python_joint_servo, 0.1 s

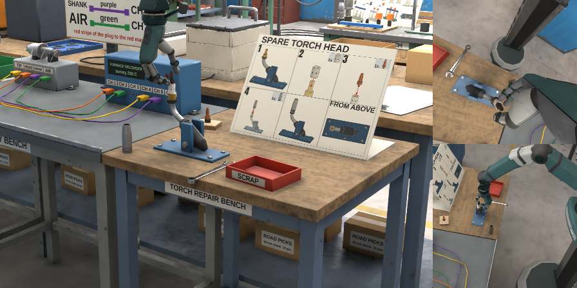R joints 21 56 83 41 -170, 606 -228 198, 51 -30 -80, -69 41 -60, 25, tips 14 26 124, 24 67 125, 6 64 124. Torso joints 835. Base. Camera -988 -1070 582, 87 39 -30, 41 -91 1
arm.servo_j([0.360, 0.978, 1.451, 0.719, -2.972])
arm.gripper.move(0.025)
arm.move_thumb(0.014, 0.026, 0.124)
arm.move_index(0.024, 0.067, 0.125)
arm.move_middle(0.006, 0.064, 0.124)
torso.move(0.835)
base.move(0.000, 0.000, 0.000)

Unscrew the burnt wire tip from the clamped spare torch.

arm.servo_j([0.360, 0.978, 1.452, 0.717, -2.970])
arm.gripper.move(0.026)
arm.move_thumb(0.015, 0.026, 0.124)
arm.move_middle(0.006, 0.067, 0.125)
